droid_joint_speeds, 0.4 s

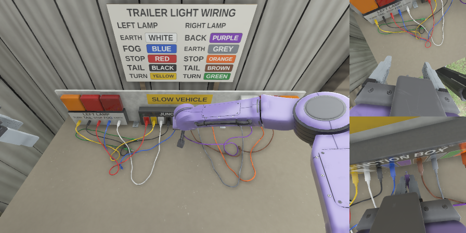R joints 107 16 57 92 -90 -64 103, 596 -35 63, 50 0 -87, 0 -100 -1, 11. L joints 136 102 81 122 -28 -129 40, 376 406 303, 32 -20 -93, -54 -84 0, 80. Torso joints 748. Base. Head 0 46. Camera 131 1 625, 69 1 -72, 1 -100 0

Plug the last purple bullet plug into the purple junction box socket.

[-0.02, -0.01, 0.01, -0.06, 0.02, 0.01, -0.05, 1.00, 0.00, 0.00, 0.00, 0.00, 0.00, 0.00, 0.00, 0.15, 0.000, 0.000, 0.000, 0.000, 0.00, 0.00]
